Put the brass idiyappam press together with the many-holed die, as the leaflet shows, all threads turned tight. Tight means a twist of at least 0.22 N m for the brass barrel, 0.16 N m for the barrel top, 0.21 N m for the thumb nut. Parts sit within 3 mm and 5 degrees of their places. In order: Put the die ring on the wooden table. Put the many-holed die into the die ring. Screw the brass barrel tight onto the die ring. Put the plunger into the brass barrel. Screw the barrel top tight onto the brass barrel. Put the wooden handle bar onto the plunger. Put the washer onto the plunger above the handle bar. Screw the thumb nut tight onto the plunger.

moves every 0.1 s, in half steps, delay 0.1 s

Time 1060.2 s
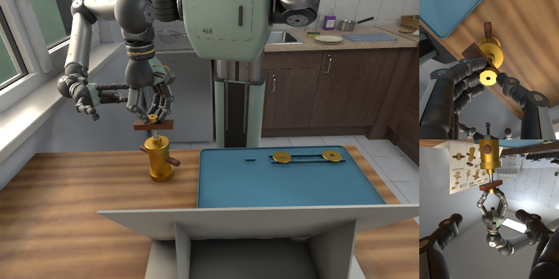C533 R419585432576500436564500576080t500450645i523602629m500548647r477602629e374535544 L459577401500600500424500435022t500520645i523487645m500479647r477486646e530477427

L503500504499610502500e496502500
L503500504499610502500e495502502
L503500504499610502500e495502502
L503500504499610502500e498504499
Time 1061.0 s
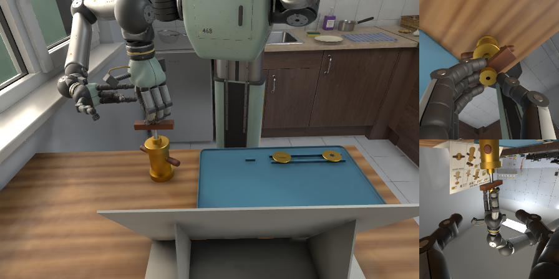C533 R419585432576500436564500576080t500450645i523602629m500548647r477602629e374535544 L459577402500600500443500582023t500520645i523487645m500479647r477486646e530477428

L505500503499572502500
L505500504500530500500
L504500502
hold
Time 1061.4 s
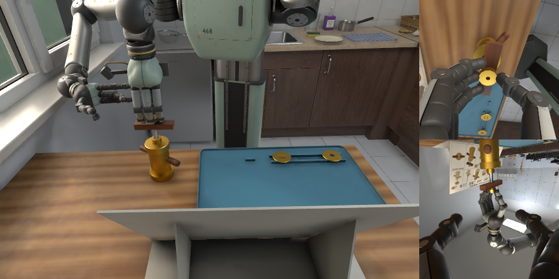C533 R419585432576500436564500576080t500450645i523602629m500548647r477602629e374535544 L459577402500600499493501600023t500519645i523487645m500479647r477486646e529475430

Lt500496499m500507498
Lt500498500m500503499
Lt500501500m500499500
Li500499500r500499500
Lt500501500i500498500r500498500
Lt500501500m500499500
Lt500503500i500497500m500498500r500497500
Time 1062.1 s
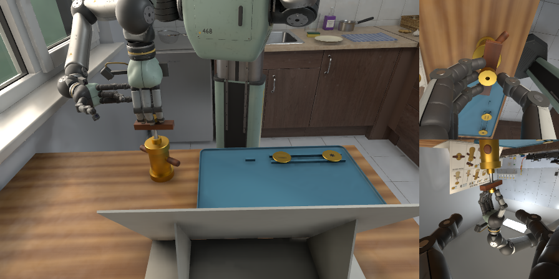C533 R419585432576500436564500576080t500450645i523602629m500548647r477602629e374535544 L459577402500600500493500600025t500520645i523486645m500477647r477485646e529475430

Lt500507500i500492501m500494500r500492501
Lt500506500i500491501m500494499r500491501
Li500492501m500497499
Lm500501499
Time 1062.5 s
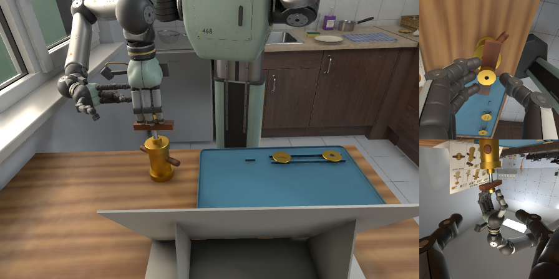C533 R419585432576500436564500576080t500450645i523602629m500548647r477602629e374535544 L459577402500600500493500600036t500526645i523479646m500472647r477478646e529475430

Li500497500m500503500r500498500
hold
L504496502r500499500
L504492502500496500500
L501494503500462500500
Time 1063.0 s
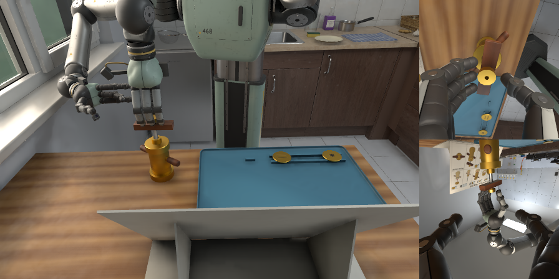C533 R419585432576500436564500576080t500450645i523602629m500548647r477602629e374535544 L459577402500600500493500600035t500527645i523475646m500474647r477475647e530475430

L500496500500418500500
L502500501501396498500
L503498499501390498500
L503498499501390498500
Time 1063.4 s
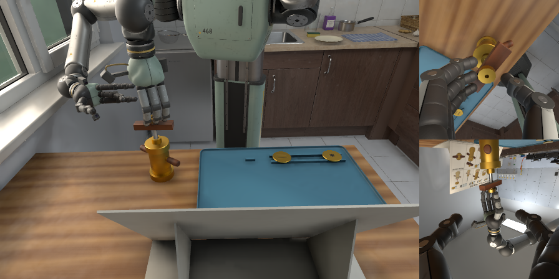C533 R419585432576500436564500576080t500450645i523602629m500548647r477602629e374535544 L459577402500600500444500583034t500527645i523475646m500475647r477475647e531478426

L502498501501388498500
L502500501501390498500
L502500501501392498500
L503498499501392498500
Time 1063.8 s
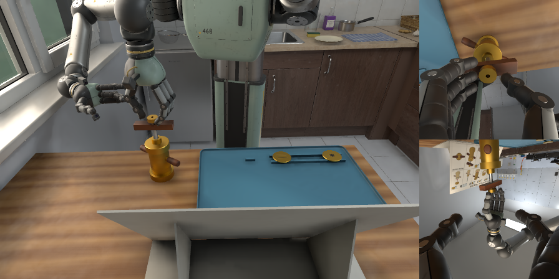C533 R419585432576500436564500576080t500450645i523602629m500548647r477602629e374535544 L459577402500600500401500513034t500527645i523475646m500475647r477475647e532484421

L503500499501388498500e494522488
L502500501501388498500e495512496
L504498502501390498500e495504502
L504498502501390498500e494500504
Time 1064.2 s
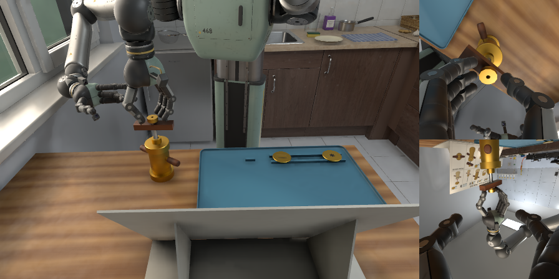C533 R419585432576500436564500576080t500450645i523602629m500548647r477602629e374535544 L459577401500600501423500436034t500527645i523475646m500475647r477475647e532488418

L504498502501390498500e495502502
L504498502501388498500e495502502
L506500501501390498500e496504500
L506498501501388498500e496506498
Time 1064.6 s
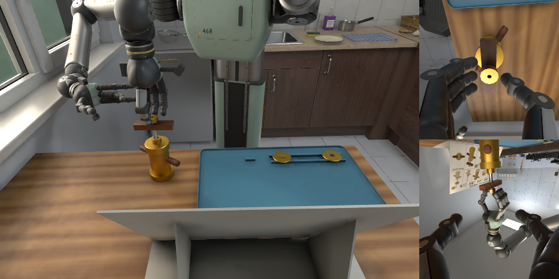C533 R419585432576500436564500576080t500450645i523602629m500548647r477602629e374535544 L459577401500600500497500400034t500527645i523475646m500475647r477475647e532488418

L504498502501392498500e495502502
L504500502501392498500e496500503
L503500504500390500500e498504499
L503498504500388500500e497502501
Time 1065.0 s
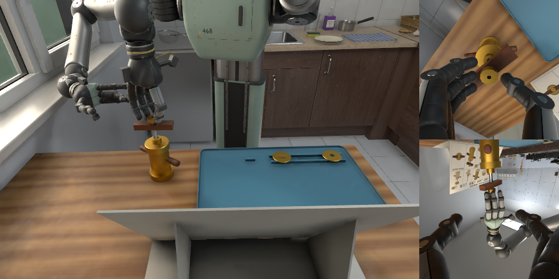C533 R419585432576500436564500576080t500450645i523602629m500548647r477602629e374535544 L459577401500600500572500431034t500527645i523475646m500475647r477475647e532488418

L505498503501390498500e496498505
L505498503503390499500e495500502
L503498504503388499500e496504500
L501498503501390498500e496506500
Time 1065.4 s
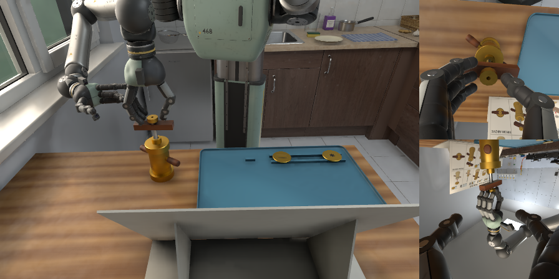C533 R419585432576500436564500576080t500450645i523602629m500548647r477602629e374535544 L460577401500600500600500509034t500527645i523475646m500475647r477475647e533488418

L502500501501392498500e494508499
L504500502500426500500
L504498502500470500500
L504498502
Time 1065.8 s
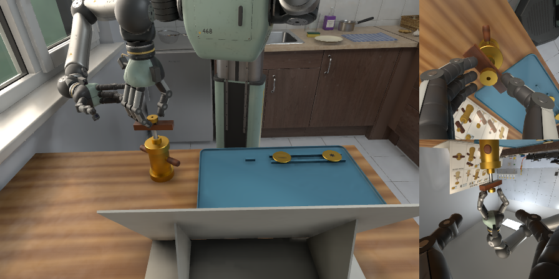C533 R419585432576500436564500576080t500450645i523602629m500548647r477602629e374535544 L459577402500600500569500572034t500527645i523475646m500475647r477475647e533489417

hold
Rm500499500 Lt500499500m500501500r500501500
Rt500504500m500495500 Lt500496500i500504500m500505500r500505500
Rt500507500m500492500 Lt500495500
Rt500510500m500489500 Lt500495500i500504500m500505500r500505500
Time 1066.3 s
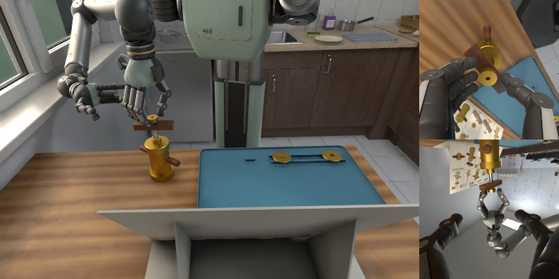C533 R419585432576500436564500576077t500451645i523602629m500546647r477602629e374535544 L459577402500600500568500574031t500525645i523476646m500477647r477477647e533489417

Rt500510500m500488500 Lt500495500i500504500m500505500r500505500
Rt500508500m500488500 Lt500496500i500504500m500501500
Rt500509500m500495500 Lt500498499i500501500m500502499r500501499
Rt500506500m500495500 L504500502t500489496i500504499m500507498r500505498
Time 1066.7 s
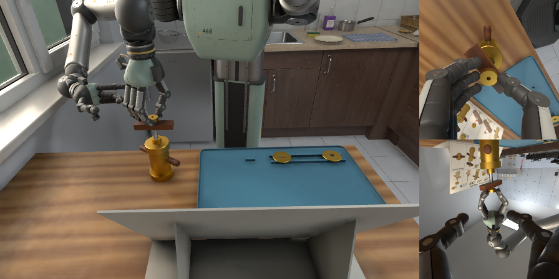C533 R419585432576500436564500576054t500461645i523602629m500533647r477602629e374535544 L459577402500600500568500574025t500521645i523481646m500479647r477482647e533489417

Lt500481492i500508497m500513496r500509497
Rt500505500 Lt500479491i500510497m500514496r500510497
Rt500502500m500497499 Lm500516495r500508498
Rt500509499i500497503m500486497r500497503 Lt500484494m500517495
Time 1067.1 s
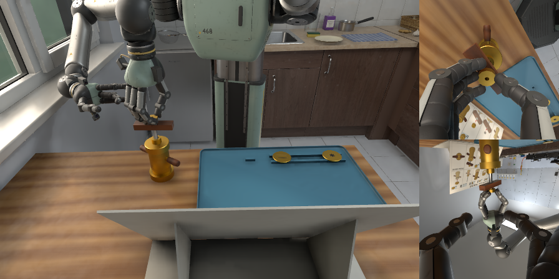C533 R419585432576500436564500576045t500466645i523602629m500530647r477602629e374535544 L460577402500600500568500574021t500516643i523488644m500477647r477490644e533490417

Rt500501500i500501500m500499500r500501500 L503498499t500488495i500501500m500515496r500501500
Rt500501500m500502501 Lt500491497i500498501m500513497r500498501
Ri500501499r500501499 L502500501500502500500t500494498i500496502m500512497r500496502
L504500502500538500500t500496499i500495502m500511498r500495502
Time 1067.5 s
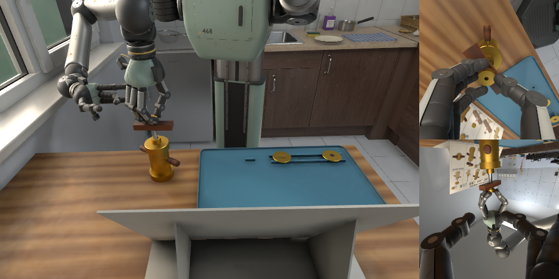C533 R419585432576500436564500576039t500470645i523602630m500526646r477602630e374535544 L460577402500600500568500574021t500516644i523490644m500477647r477492644e533489417

L504500500499584502500t500497499i500496501m500509497r500495501
Ri500502498r500502498 L504500500499606502500t500497499i500496501m500508498r500496501e492474521
L504500502499612502500t500497499
L504500502499612502500t500496499m500509498
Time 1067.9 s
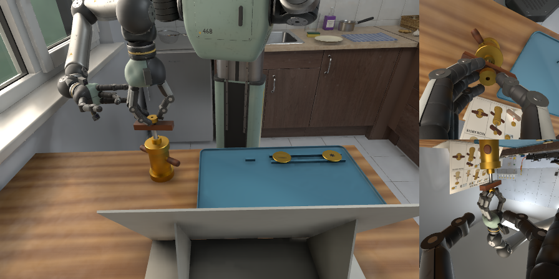C533 R419585432577500436564500577041t500469645i523601631m500528647r477601631e374535544 L460577401500600500598500520022t500519645i523485645m500479647r477487645e533486419

L504500502499612502500t500493498i500501500m500510497r500501500e489474523
L504500502499610502500
L502500501499612502500
L502500501499612502500
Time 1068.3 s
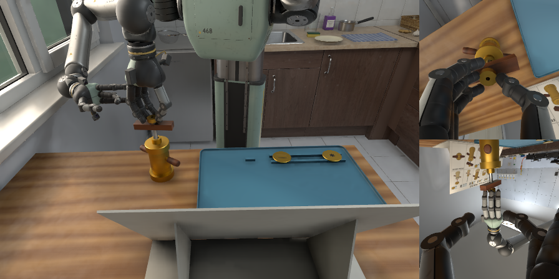C533 R419585432576500436564500576041t500469645i523601631m500528647r477601631e374535544 L460577401500600500580500439022t500519645i523485646m500479647r477487645e531480424

L504500502499614502500
L502500501499610502500t500494498m500508498
L501500503501610503500i500499500r500499500e492500507
L501500503501614503500t500495498e498510495
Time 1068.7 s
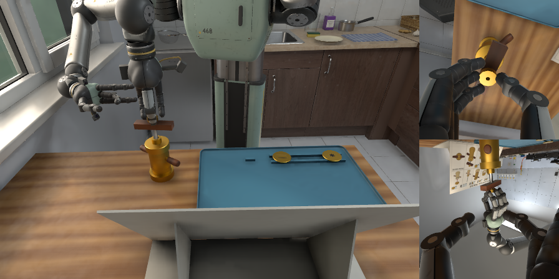C533 R419585432576500436564500576041t500469645i523601631m500528647r477601631e374535544 L460577401500600500506500400022t500519645i523485646m500479647r477487645e529475429

L502500501499612502500m500509497e496510494
L501500503498610504500e495504497
R504498502 L500500504498612504500t500493498i500501500m500510497r500501500e496504498
R516498494 L503500504499612502500t500491497i500502499m500511497e495508497
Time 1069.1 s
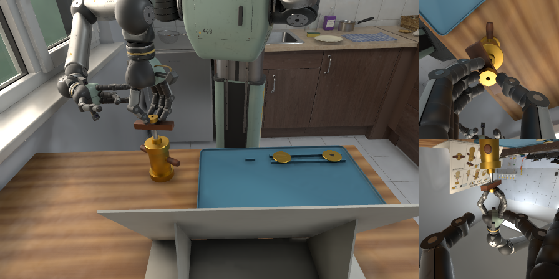C533 R419585432576500436564500576041t500469645i523601631m500528647r477601631e374535544 L459577401500600500428500430022t500519644i523484646m500479647r477486645e530476429

R529498485 L503500504499610502500t500490497r500502499e495508497
R542498478 L503500504499612502500e496504498
R549498472 L503500504499614502500t500491497e496504500
R551500471 L503500504499614502500e496504500
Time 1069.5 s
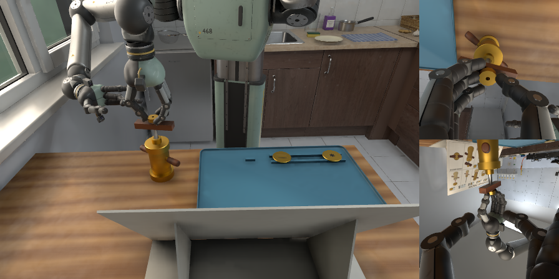C533 R426585428577500436564500577041t500469645i523601631m500528647r477601631e374535541 L459577401500600500400500508022t500518644i523486645m500479647r477488645e530476429

R549500472 L505500504499612502500t500493498m500510498r500500501e496504500
R545498475 L505500504499612502500m500511497e496500503
R541498480 L505500504501610503500i500500501e496500503
R526498488 L505500503501574503500t500494498m500510497r500499500
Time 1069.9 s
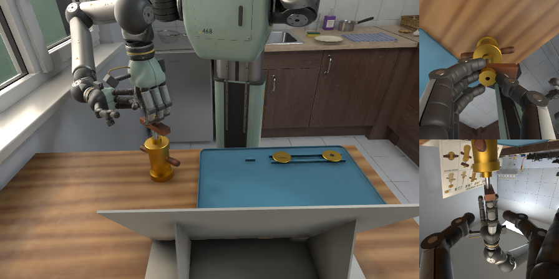C533 R436585422577500436564500577041t500469645i523601631m500528647r477601631e373537534 L459577401500600500441500580022t500518644i523486645m500478647r477488645e529476429

Lt500495499i500499501m500509498
L504500502500504500500t500496499i500498500
Lt500497499m500508498r500498500
Li500498500
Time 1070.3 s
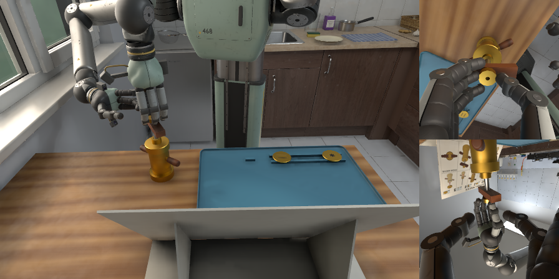C533 R438585421576500436564500576041t500469645i523601631m500528647r477601631e373538531 L459577401500600500461500592022t500519645i523485646m500478647r477487645e529475430

Lt500497499
L504500502500484500500t500496499m500510497e501516485
L502500501500442500500t500494498i500501500r500501500
L502500501500424500500t500493498m500511497r500502500e502530472
L504500502500454500500i500502500
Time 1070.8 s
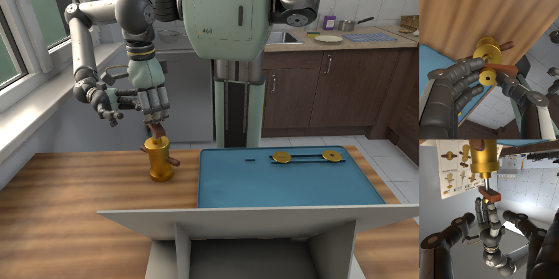C533 R438585421576500436564500576041t500469645i523601631m500528647r477601631e373538531 L459577401500600500443500582022t500519645i523484646m500479647r477486645e530478427

hold
Lt500495498m500509497
Lt500496499i500499500m500508498r500499500
Rt500502500i500502498m500499500r500502498 Lt500497499i500499500m500505499
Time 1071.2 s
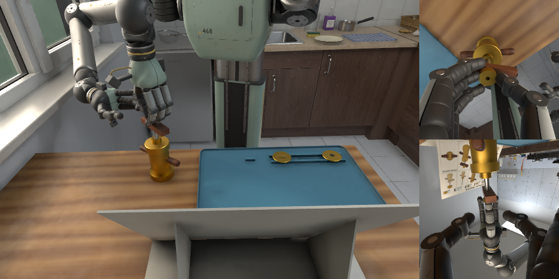C533 R438585421576500436564500576041t500469645i523601631m500528647r477601631e373538531 L459577401499600500428500569021t500518645i523485646m500479647r477487645e531480425

Rt500503500i500501499m500494499r500501499 Lt500499500m500501500r500499500
Rt500500501i500502498m500499500r500502498 Lt500501500m500499500
Rt500501500m500497499
Ri500503497m500502500r500503497 Lt500501500i500499500r500499500
Rt500501500 Lt500502500i500498500m500499500r500498500
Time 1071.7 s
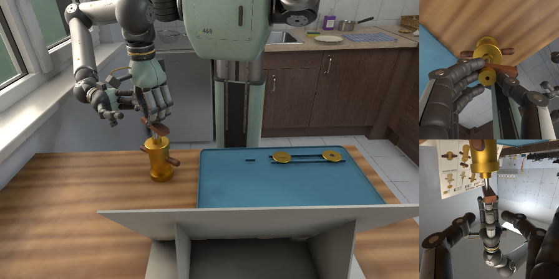C533 R438585421576500436564500576037t500471645i523600631m500525646r477600631e373538531 L459578401500600500428500569025t500520645i523485646m500477647r477486645e531480425

Lt500505500i500495500m500496500r500495500
Ri500504497r500504497 Lt500508500i500492501m500493500r500490501
Lt500506500i500492501m500496499
Ri500503497r500503497 Lm500499499r500493501
Ri500501499r500501499 Lm500502499
